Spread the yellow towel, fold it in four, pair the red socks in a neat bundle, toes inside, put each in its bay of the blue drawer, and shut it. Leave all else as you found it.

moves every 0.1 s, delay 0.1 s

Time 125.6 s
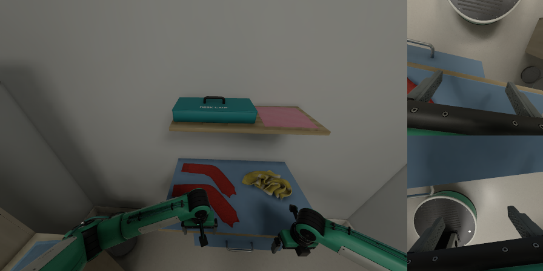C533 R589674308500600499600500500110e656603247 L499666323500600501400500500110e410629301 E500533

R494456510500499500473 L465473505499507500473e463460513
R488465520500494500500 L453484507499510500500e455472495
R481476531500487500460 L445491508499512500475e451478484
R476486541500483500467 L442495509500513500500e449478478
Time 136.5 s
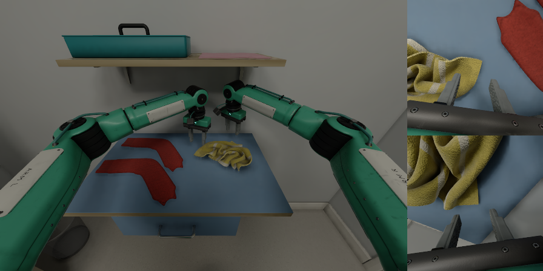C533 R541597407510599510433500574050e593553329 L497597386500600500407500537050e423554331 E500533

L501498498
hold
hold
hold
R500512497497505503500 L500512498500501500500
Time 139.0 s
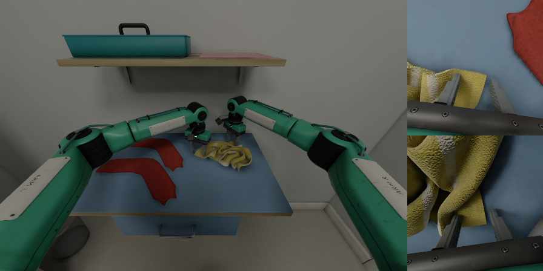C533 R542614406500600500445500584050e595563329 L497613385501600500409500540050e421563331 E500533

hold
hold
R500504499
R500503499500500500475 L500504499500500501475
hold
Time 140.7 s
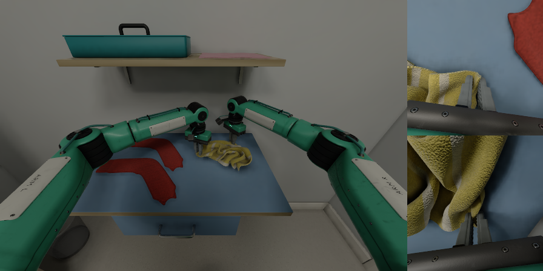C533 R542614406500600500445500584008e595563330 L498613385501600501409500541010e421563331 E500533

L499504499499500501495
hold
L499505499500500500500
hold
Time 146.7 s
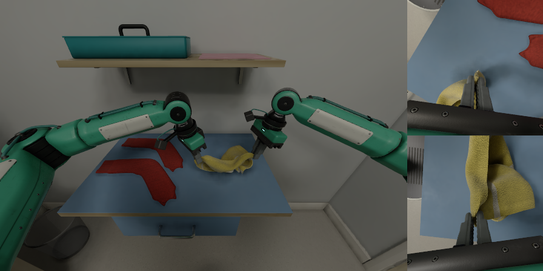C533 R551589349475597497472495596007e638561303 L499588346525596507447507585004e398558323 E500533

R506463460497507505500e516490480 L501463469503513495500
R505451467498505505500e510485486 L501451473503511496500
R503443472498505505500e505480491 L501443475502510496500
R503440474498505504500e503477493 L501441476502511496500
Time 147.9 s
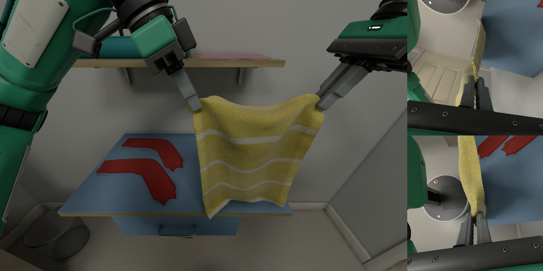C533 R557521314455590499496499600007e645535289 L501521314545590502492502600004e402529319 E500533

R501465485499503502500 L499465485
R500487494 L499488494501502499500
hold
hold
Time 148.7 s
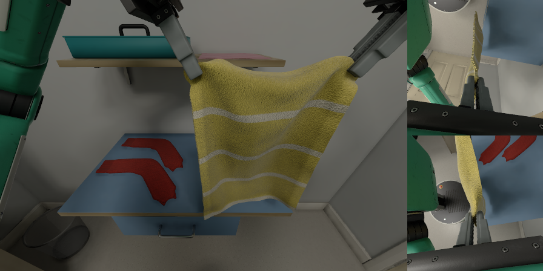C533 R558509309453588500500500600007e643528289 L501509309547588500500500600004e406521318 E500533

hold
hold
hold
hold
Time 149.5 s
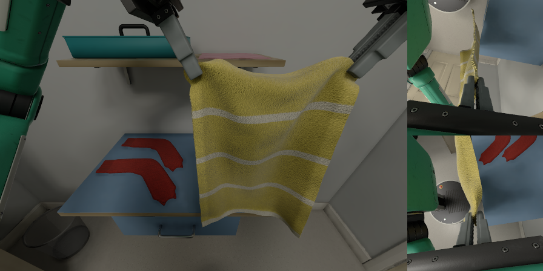C533 R557509309453588500500500600007e643528289 L501509309547588500500500600004e406521317 E500533

hold
hold
hold
hold
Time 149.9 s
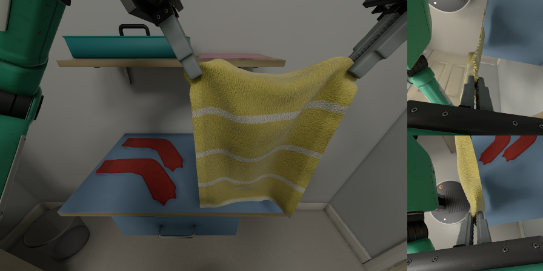C533 R557509309453588500500500600007e643528289 L501509309547588500500500600004e406521317 E500533

hold
hold
hold
hold
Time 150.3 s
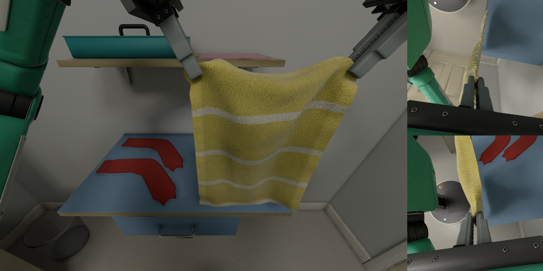C533 R557509309453588500500500600007e643528289 L501509309547588500500500600004e406521317 E500533

R499502498 L499502498
R502518494498500498500 L496517494500500502500e493506500
R504537490496500495500 L494534490500500505500
R505548490495500493500 L494545490500501506500
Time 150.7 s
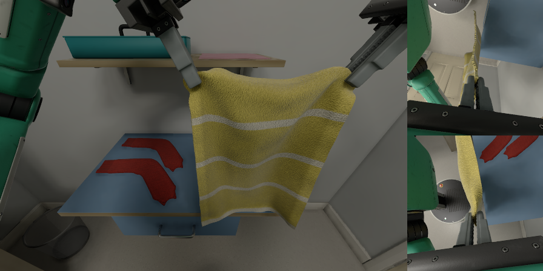C533 R558515308455589498500502600007e644530288 L501514308545589500499500600004e405522317 E500533

R504551492496500493500e513522491 L495549492500501506500
R502554496497500494500e513522490 L496552495500501506500
R500556498499500494500e511521491 L497555497500500506500
R499556499500500494500 L498557499500500506500
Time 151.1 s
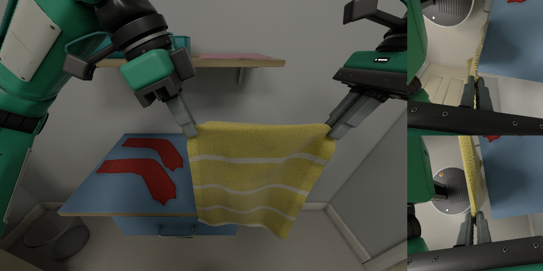C533 R560537305464593493500507600007e650539284 L499536305537593500500500600004e401531319 E500533

R500557500500500494500 L498557500500500506500
R500557500500499494500 L499557500500501506500
R500557500500499494500 L499557499500501506500e498524504
R499556500500500494500e504517497 L499557499500501506500e500525504
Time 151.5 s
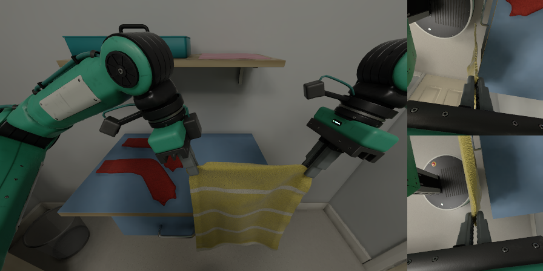C533 R560562305472596493500507600007e653548281 L499560306529596500500500600004e399542322 E500533

R499556500500500494500e503516498 L498556499501500506500e501525504
R499556500500500494500e502518500 L499557499501500506500
R500556501500500494500e500517502 L499556500500500506500
R500551504501500494500e497517506 L499552504500500506500
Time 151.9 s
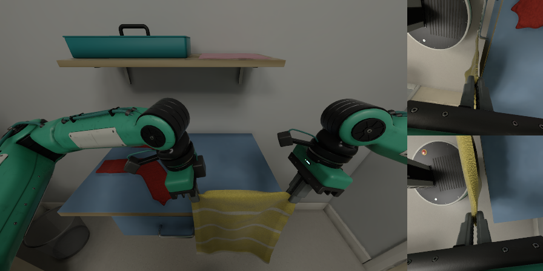C533 R560586306480598493500507600007e655555280 L499585306520598500500500600004e400552324 E500533

R499544510501499494500e495515511 L499545510501501506500
R499531522504500495500 L499532522504500505500
R499518535508501496500 L499518534507500503500
R499508543510501497500 L499508543508500502500
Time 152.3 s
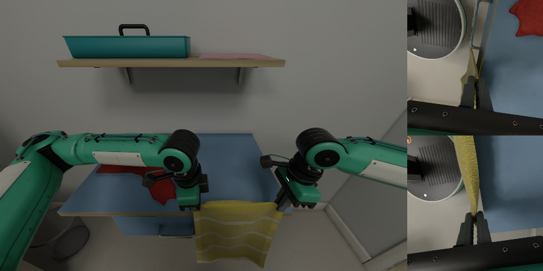C533 R560603313488599497500503600007e653561283 L499602313513599503500497600004e402562325 E500533

R499503547510501497500 L499504547508500503500
R499500549510501497500 L499502549509499503500
R500500550510500497500 L499501549509499503500
R500501549510500498500e489498515 L499501549509500502500
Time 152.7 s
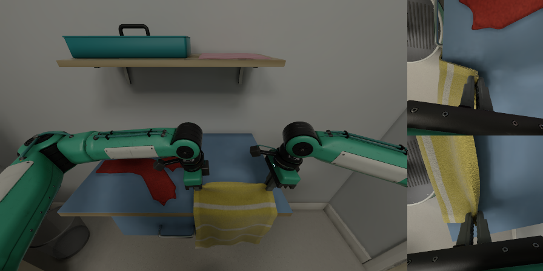C533 R559605333492599510501490600007e649563290 L499604333508599514499486599004e402562325 E500533

R499501549510501498500e489499515 L499501549509500502500e506495502
R499500549511501497500e487501516 L499502549510499503500e508494503
R499500549511501497500e486502517 L500501549510499503500e510496504
R500501549510501497500 L500502549509500503500e510499504
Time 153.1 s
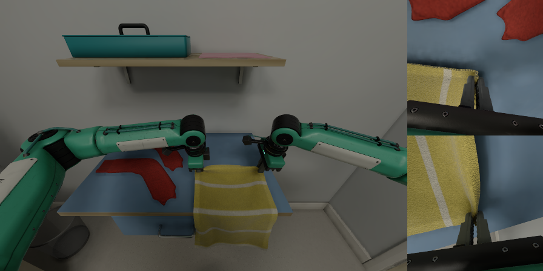C533 R559606354496597524500476597007e644563297 L499605354504597526499474597004e404560326 E500533

R500501549510500497500 L500502548508500502500e511499504
R499501547509500498500 L500502546508499502500
R499501544508500498500 L499502544507499502500
R499501541 L500502541
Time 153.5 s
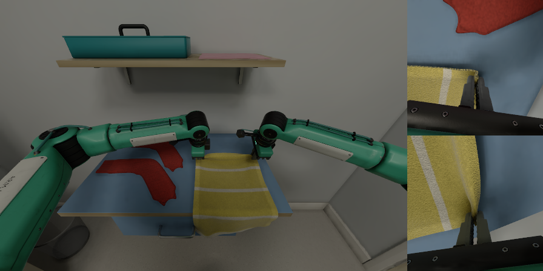C533 R560608374499594535500465594007e638564303 L499606374500593536500464593004e409559327 E500533

R499502539 L499503539
R499502537 L500503537
R499502536 L499503536
R500502536 L500503535
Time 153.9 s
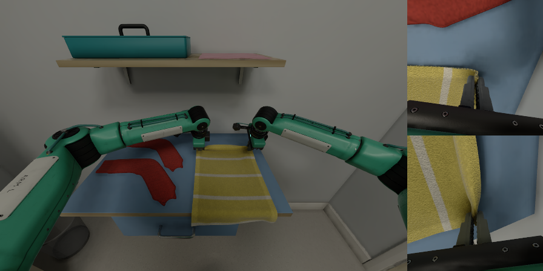C533 R559609391500593537499463593007e631565309 L499608391500593537500463593004e415561329 E500533

R500502536e479501516 L500503536e517501505
R499502536e478498516 L500502536
R499502533 L499502534
R499501521 L499501521
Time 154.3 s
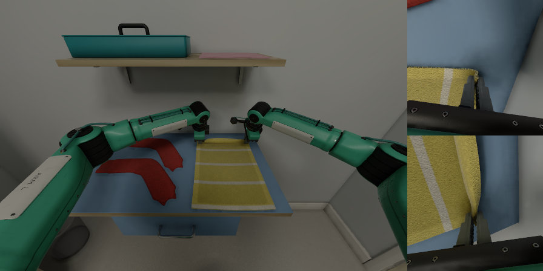C533 R559611406500593537499463593007e623565316 L499609406500593537500463593004e422561331 E500533

hold
hold
hold
R500499500501501500500 L499500499501500500500
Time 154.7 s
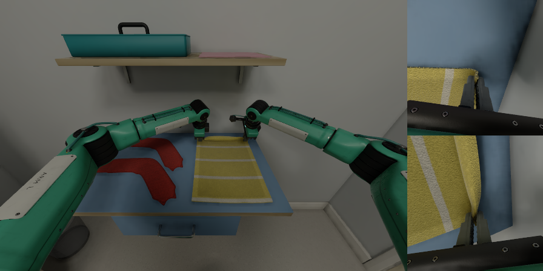C533 R559611410500593537499463593007e620565318 L499609410500593537500463593004e425561331 E500533

hold
R499499499501500500500
hold
R500498499500500500528 L500498499500500500531
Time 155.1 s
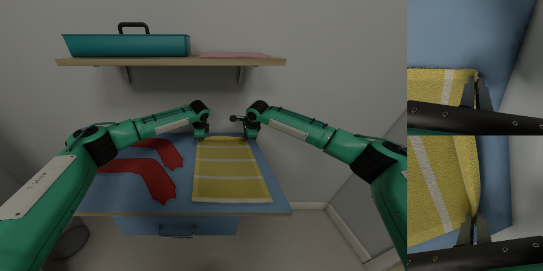C533 R559611410500592538500462592007e620565318 L499609410500593538500462593004e425561331 E500533

hold
R499499499
hold
R499497505 L499498506
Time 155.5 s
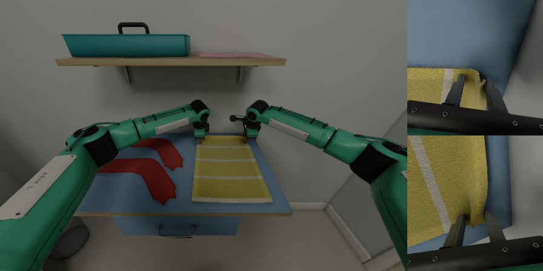C533 R559611410500593538500462593035e620565318 L499609410500593538500462593035e426561331 E500533

R499492518 L499495519
R499482523 L501485521
R499469517 L503469512500501500500e516484501
R500466507500505501503 L510465491499507501500e507481500
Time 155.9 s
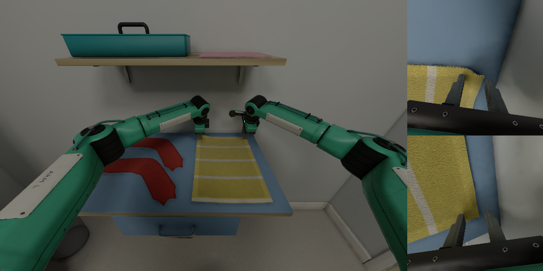C533 R559606417500593538500462593035e615563320 L499605416500593537500463593035e430561332 E500533

R500474500500514504500 L521476467498517503500e498489499
R499489497499521507500 L529492452496524505504e497497499
R499495497499524509500 L533496447495526505500
R499498495499525509503 L535497444494526505500
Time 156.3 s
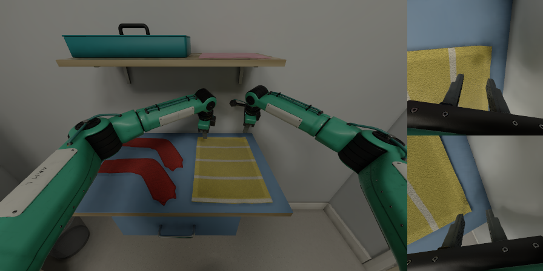C533 R559598418501593537523464590038e612559322 L509597403504594533526467591039e430555332 E500533

R499499494499526509500 L536498443494527505500
R499499495499526509500 L536498443494527505503e514497501
R499499495498526509500 L535498443494526505500
R499499495498525509504 L534498443494526505500
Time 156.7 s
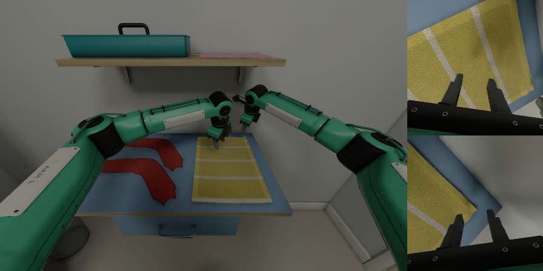C533 R559598416502594534559471575041e612560322 L524597380508597523560477576042e433554332 E500533

R499499495498525509500e497501502 L535498443494527505500
R500499495499526509500e498500502 L535498444495527505504
R499499495499526509500 L535497444495526505500
R499499494499526509504 L534498443494526505500
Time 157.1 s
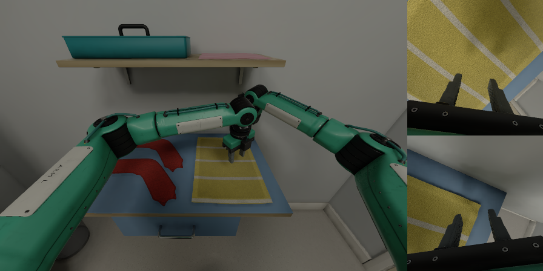C533 R559598414502595531586482548045e611561322 L539597357507599513586488549046e442553332 E500533

R499499495498526509500 L534497444494526504500
R499499495498525509500 L534497444495526504504e538500495
R498499495499525509500 L534497444495526505500e542497492
R499498495499520507500 L526498456496521504500e536497492
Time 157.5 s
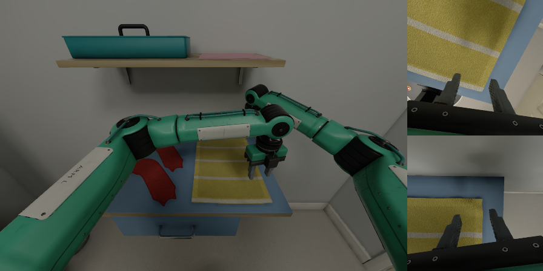C533 R559599413501596528599495513049e611563322 L554596333503600503599497513050e457553331 E500533

R500499497499510503500 L512499478e517501496
R498498499500503501500 L501499495499502500500
hold
R499499499
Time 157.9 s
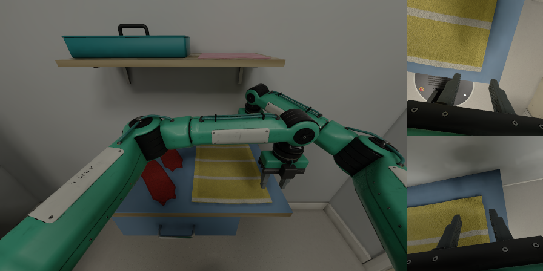C533 R559598412500596527600500499049e611564322 L559596325500600500600500499050e466552329 E500533

R500509502 L499510500
R499528507 L499530500
R498540511e491517503 L498543500
R498539511e490515504 L498542500
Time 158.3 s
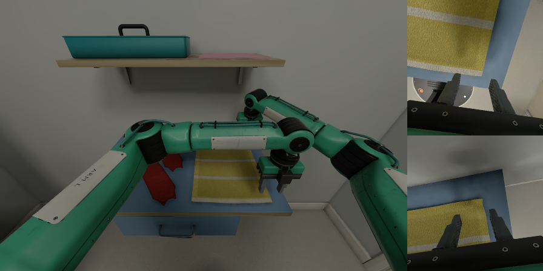C533 R559606414500596527600500499049e611566323 L559604325500600500600500499050e466555330 E500533

R499526507 L498528498
R499512501 L499513498
hold
hold
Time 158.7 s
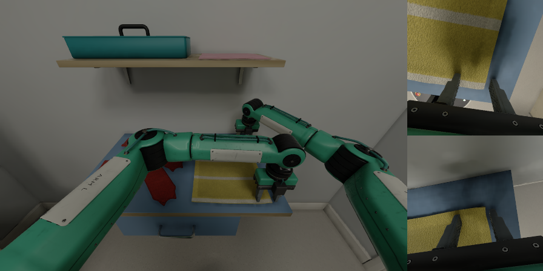C533 R559615417500596528600500499049e609571324 L558614326500600500600500499050e466562330 E500533

hold
R500502499499500499476 L499502499500500499475
hold
hold
R501503499500500499500 L501502499500500499497
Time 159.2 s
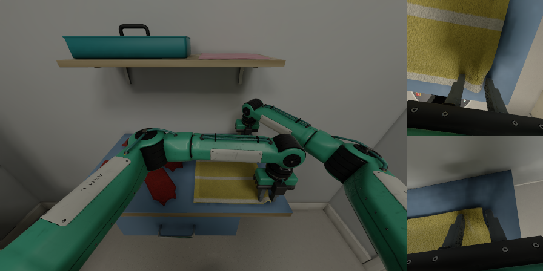C533 R558615417500596527600501499026e608571324 L558614326499600500600501499025e466562330 E500533

hold
hold
R501503499500500499490 L500502500500500499490
R501503499500500499490 L500502500500500499490
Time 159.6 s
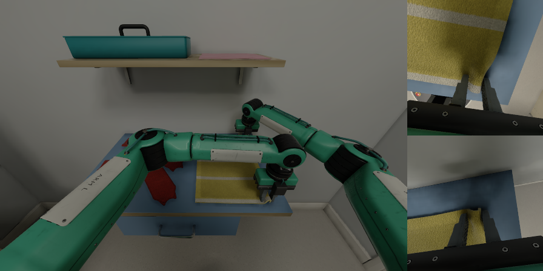C533 R558615417500596528600501499025e609571324 L558614326500600500600500499023e466562330 E500533

R501503499500500499490 L500502500499500500493
R501503500499500499492 L500502500499500500493
R501503500499500499494 L500502499500500499495
R501503499500500499495 L499502499500500499495
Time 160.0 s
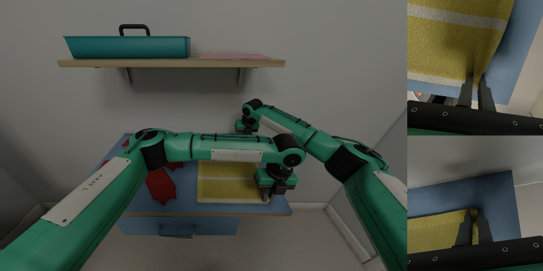C533 R558615417500596528600500500010e608571324 L559614326499600500600501499010e466562330 E500533

hold
L500503499500500500500
hold
hold
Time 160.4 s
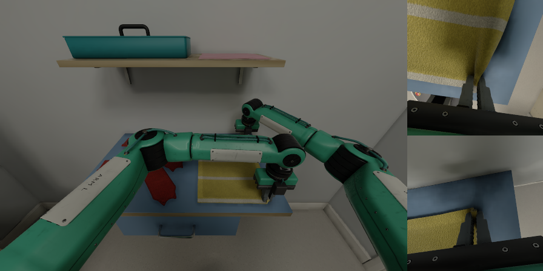C533 R558615417500596528600500500006e609571324 L559614326500600500600500499008e466562330 E500533

R485488499 L484487500
R469474500 L467472500
R456464500500500500500 L457464500e458482507
R455465499 L455466498e458483505
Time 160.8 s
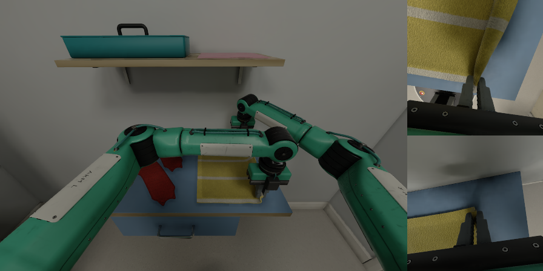C533 R550608417500596528600500499006e604569325 L550607325500600500600500499008e459560331 E500533

R455474499 L454474499e457487503
R452485500 L451484500
R449499500 L449498500
R450509500e458500509 L449509499
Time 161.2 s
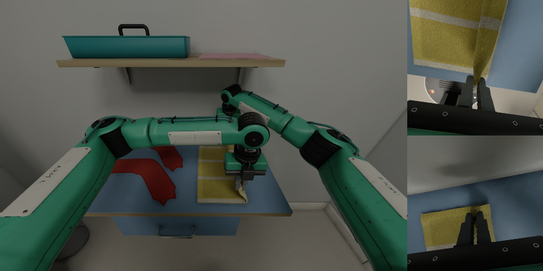C533 R531599418500596528600500499006e590563330 L530598326500600500600500499008e441554333 E500533

R454518500 L453518499
R458520500 L458521499
R465523499 L466523499
R474520500 L474521499
